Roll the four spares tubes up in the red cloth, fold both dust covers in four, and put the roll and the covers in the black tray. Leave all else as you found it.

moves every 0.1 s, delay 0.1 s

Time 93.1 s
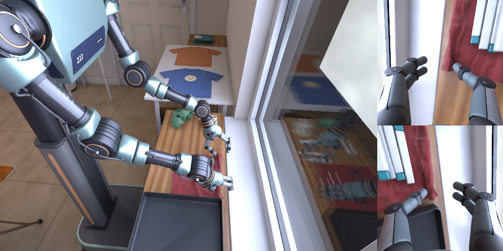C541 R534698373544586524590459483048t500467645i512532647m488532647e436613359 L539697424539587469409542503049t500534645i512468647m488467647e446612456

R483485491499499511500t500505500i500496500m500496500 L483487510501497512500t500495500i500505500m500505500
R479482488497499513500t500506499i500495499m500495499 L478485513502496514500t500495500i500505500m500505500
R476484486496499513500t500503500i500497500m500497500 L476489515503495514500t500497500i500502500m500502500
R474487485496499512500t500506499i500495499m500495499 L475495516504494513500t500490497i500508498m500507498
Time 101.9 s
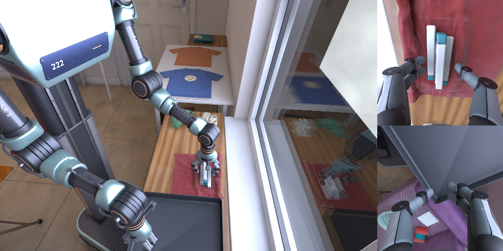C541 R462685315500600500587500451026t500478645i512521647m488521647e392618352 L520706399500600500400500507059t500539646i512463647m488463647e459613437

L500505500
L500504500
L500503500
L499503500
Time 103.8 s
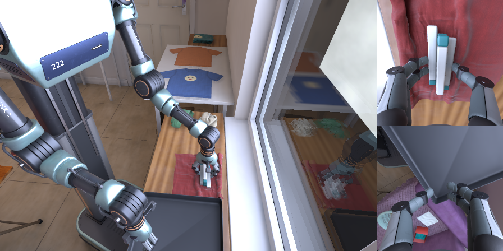C541 R462685315500600500587500451026t500478645i512521647m488521647e392618352 L520709399500600500400500507043t500531645i512471647m488471647e461613436

Lt500490498
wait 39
L499498500
L499496501
L498494501
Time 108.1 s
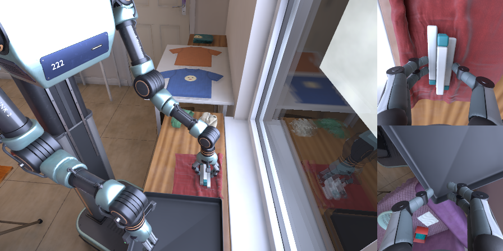C541 R462685315500600500587500451026t500478645i512521647m488521647e392618352 L520708399500600500400500507044t500531645i512471647m488471647e461613436

L497494501
L496495500
L495496500
L492498502
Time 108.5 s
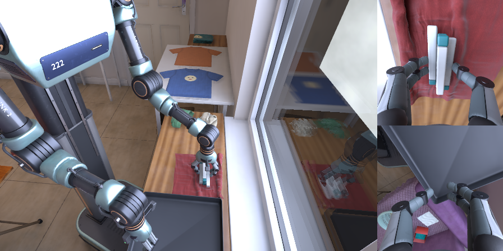C541 R462685315500600500587500451026t500478645i512521647m488521647e392618352 L519707399500600500400500507044t500531645i512471647m488471647e458614437

L490499503
L488499503
L487499503
L488499504
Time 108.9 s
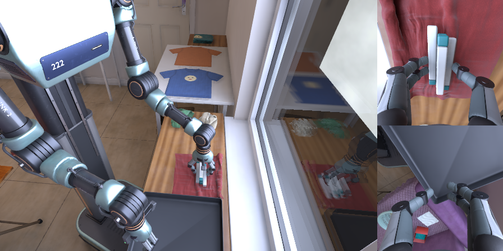C541 R462685315500600500587500451026t500478645i512521647m488521647e392618352 L515707400500600500400500507044t500531645i512471647m488471647e453615438

L489499503
L491499502
L494501501
L496502500
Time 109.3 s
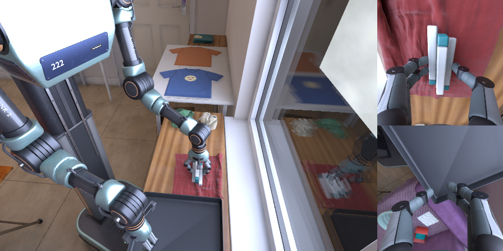C541 R462685315500600500587500451026t500478645i512521647m488521647e392618352 L511707401500600500400500507044t500531645i512471647m488471647e449616439

L496503500500501500500
L497503501
L498503501
hold
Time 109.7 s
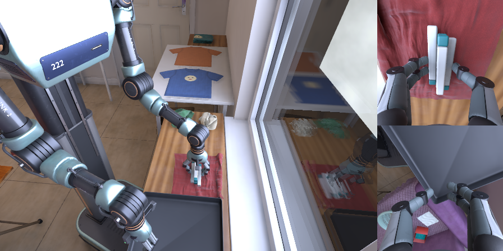C541 R462685315500600500587500451026t500478645i512521647m488521647e392618352 L510709401500600501400500508044t500531645i512471647m488471647e449616439

hold
hold
hold
L500499500
hold
L500499500
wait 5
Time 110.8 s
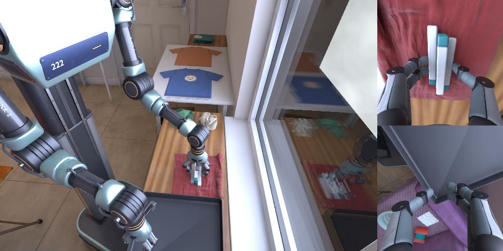C541 R462685315500600500587500451026t500478645i512521647m488521647e392618352 L510709401500600500400500508047t500533645i512470647m488470647e449616439

Lt500495499i500504499m500504499
Lt500501500i500499500m500499500
Lt500502500i500498500m500498500
Lt500503500i500497500m500497500
Li500497500m500497500
Lt500502500
Lt500501500i500498500m500498500
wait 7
L499500500
L499501500499500499500
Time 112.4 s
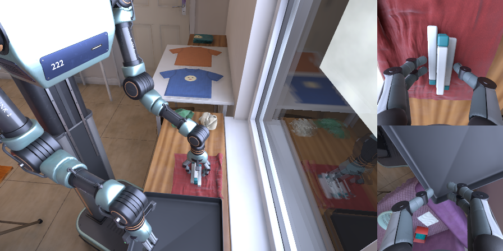C541 R462685315500600500587500451026t500478645i512521647m488521647e392618352 L510709401500600500400500508052t500535645i512466647m488466647e449616439

L500501500
L499501501500500499500
L499501501
L499500501500500499500
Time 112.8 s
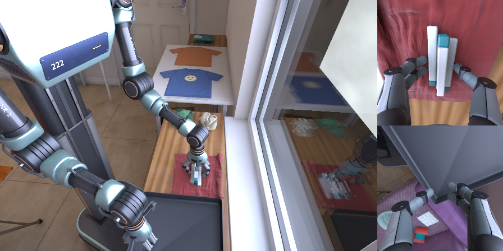C541 R462685315500600500587500451026t500478645i512521647m488521647e392618352 L510710401501600500400501508052t500535645i512466647m488466647e449616439

hold
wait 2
L498500502
L497500504
L495500507
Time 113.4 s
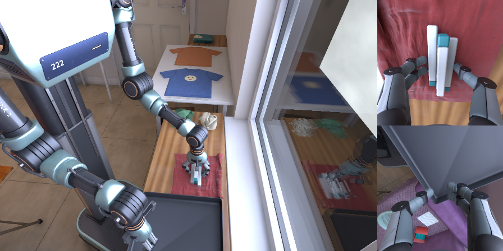C541 R462685315500600500587500451026t500478645i512521647m488521647e392618352 L510710401502600500400502508052t500535645i512466647m488466647e448616440

L494499508
L493499509
L494500509
L494500508
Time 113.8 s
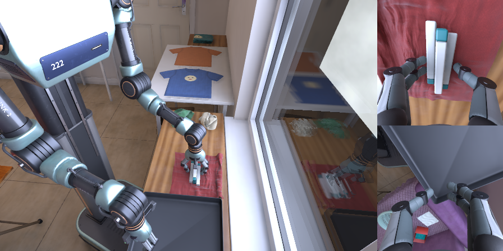C541 R462685315500600500587500451026t500478645i512521647m488521647e392618352 L508710405502600500400502508052t500535645i512466647m488466647e445617443

L494499508
L494499509
L494499509
L493500509
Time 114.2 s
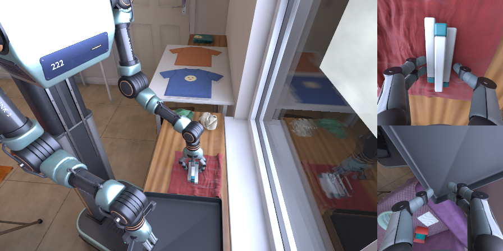C541 R462685315500600500587500451026t500478645i512521647m488521647e392618352 L506710408502600500400502508052t500535645i512466647m488466647e442618446

L494500508
L494499508
L493499509
L494500508
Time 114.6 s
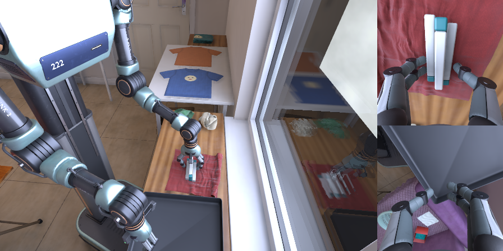C541 R462685315500600500587500451026t500478645i512521647m488521647e392618352 L503710412502600500400502508052t500535645i512466647m488466647e439619449

L494500508
L494499508
L494499509
L494499509
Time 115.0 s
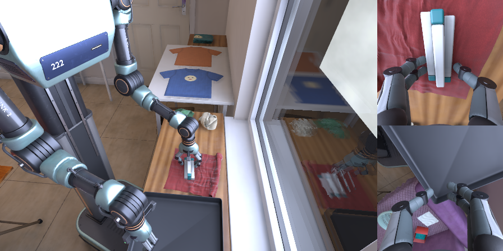C541 R462685315500600500587500451026t500478645i512521647m488521647e392618352 L501710415502600500400502508052t500535645i512466647m488466647e436619451

L494499508
L495500506
L496500505
hold
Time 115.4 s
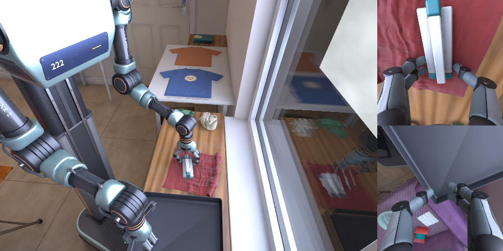C541 R462685315500600500587500451026t500478645i512521647m488521647e392618352 L499710418502600500400502508052t500535645i512466647m488466647e434619454

hold
hold
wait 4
L499499500500499500500t500505500i500496500m500496500
L500498499500498501500t500506500
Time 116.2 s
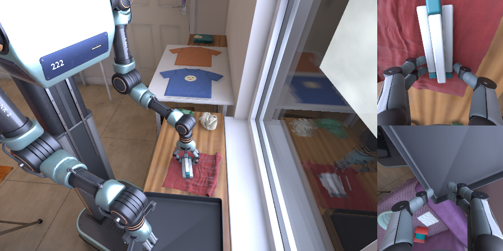C541 R462685315500600500587500451026t500478645i512521647m488521647e392618352 L499710418502600500400502508052t500535645i512466647m488466647e434619454

L500496498500497501500
L501495497500496501500t500501500
L501496495500496501500
L501498494500496500500
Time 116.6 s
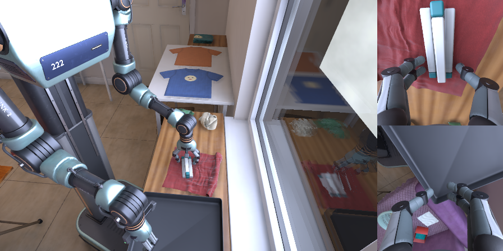C541 R462685315500600500587500451026t500478645i512521647m488521647e392618352 L499709417500600500400500502061t500540645i512462647m488463647e435619453

L500500493500497500500
L500500492500497500500
L500500491
L500500490500498500500
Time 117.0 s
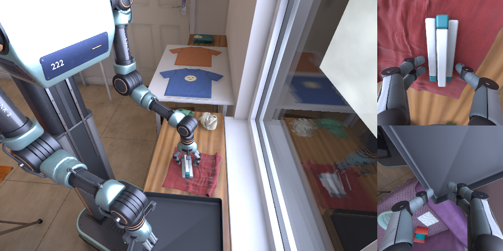C541 R462685315500600500587500451026t500478645i512521647m488521647e392618352 L499709414500600500400500498060t500540645i512462647m488463647e436619450

L500500490
L499500493
L499499497
hold
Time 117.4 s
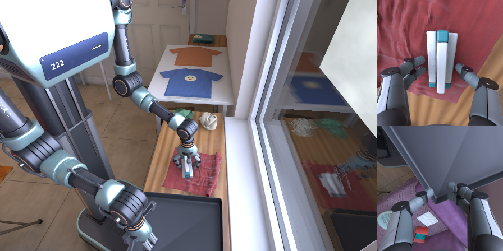C541 R462685315500600500587500451026t500478645i512521647m488521647e392618352 L499709410500600500400500496060t500540645i512462647m488463647e437618447

hold
hold
Lt500495500i500505500m500505500
hold
Lt500495500i500505500m500505500
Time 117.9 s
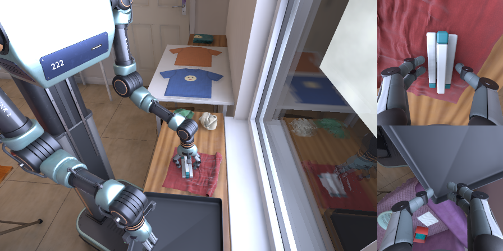C541 R462685315500600500587500451026t500478645i512521647m488521647e392618352 L499709410500600500400500496054t500536645i512465647m488466647e437618447

Lt500495500i500505500m500505500
Lt500495500i500505500m500505500
Lt500495500i500505500m500505500
Lt500499500i500505500m500505500
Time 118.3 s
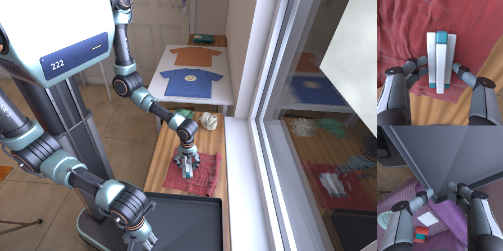C541 R462685315500600500587500451026t500478645i512521647m488521647e392618352 L499709410500600500400500496045t500533646i512470647m488470647e437618447

Lt500497499i500502499m500502499
Lt500493499i500504499m500504499
Lt500489498i500505499m500505499
Lt500490498i500506499m500506499
Lt500490498i500507499m500507499
Lt500491498
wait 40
L500498500
L500497500
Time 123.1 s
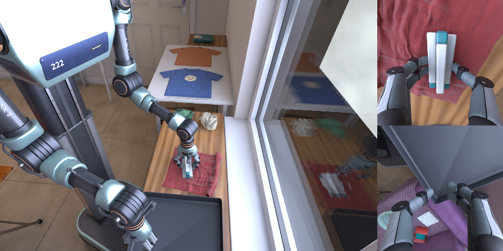C541 R462685315500600500587500451026t500478645i512521647m488521647e392618352 L499709410500600500400500496044t500531645i512470647m488471647e437618447

L500495500
L500494500
L501496499500501500500
L502498499500503500500
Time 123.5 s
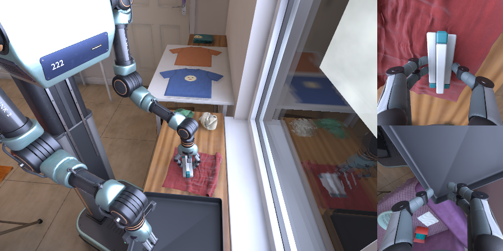C541 R462685315500600500587500451026t500478645i512521647m488521647e392618352 L500707410500600500400500498044t500531645i512470647m488471647e436618447

L504498498500507500500
L506499497500511500500
L507499497500512500500
L506499497500511500500
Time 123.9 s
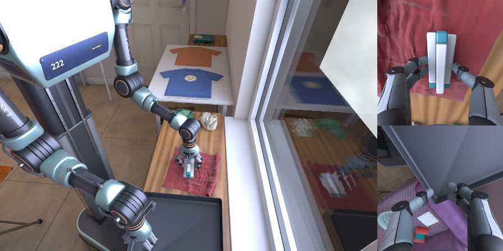C541 R462685315500600500587500451026t500478645i512521647m488521647e392618352 L503707408500600500401500513044t500531645i512470647m488471647e439618446

L504499498500508500500
L503499499500505499500
L502501500500503499500
L501503499
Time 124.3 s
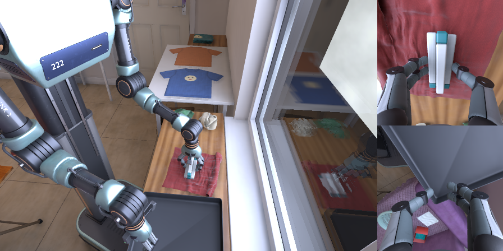C541 R462685315500600500587500451026t500478645i512521647m488521647e392618352 L504708407500600500402500520044t500531645i512470647m488471647e441618445

L501504500
L501503500
hold
hold
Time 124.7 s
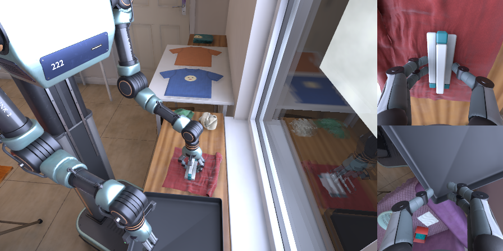C541 R462685315500600500587500451026t500478645i512521647m488521647e392618352 L505709407500600500402500520044t500531645i512470647m488471647e442618445

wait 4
Lt500495499i500504499m500504499
Lt500499500i500501500m500501500
Lt500501500i500499500m500499500
Lt500503500i500497500m500497500
Lt500504500i500496500m500496500
Lt500506500i500494500m500493500
Lt500504500m500495500
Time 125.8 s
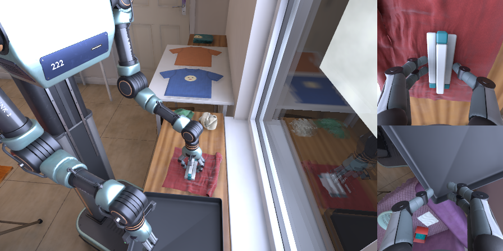C541 R462685315500600500587500451026t500478645i512521647m488521647e392618352 L505709407500600500402500520053t500536646i512466647m488466647e442618445

hold
hold
hold
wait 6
L499494501
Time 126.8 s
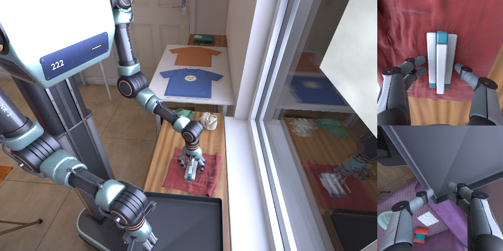C541 R462685315500600500587500451026t500478645i512521647m488521647e392618352 L505709407500600500402500520058t500538646i512463647m488463647e442618445

L499488501
L499486500
L499487500
L499487501
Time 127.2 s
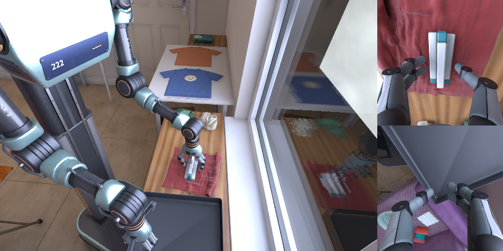C541 R462685315500600500587500451026t500478645i512521647m488521647e392618352 L505704407501600500402500520058t500538646i512463647m488463647e440618445

L499488501
L500492500
hold
hold
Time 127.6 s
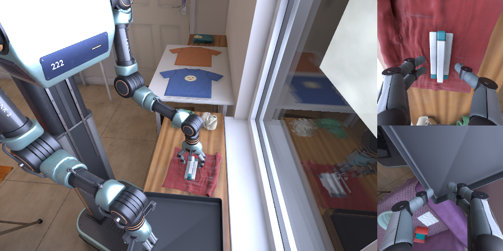C541 R462685315500600500587500451026t500478645i512521647m488521647e392618352 L505701407500600500402500520058t500538646i512463647m488463647e439618445

hold
L498498503500497500500t500496500i500504500m500504500
L496496505500492500500t500488500i500512500m500512500
L495495508499487500500t500488500i500512500m500512500
L494495510499484500500t500492500i500508500m500507500
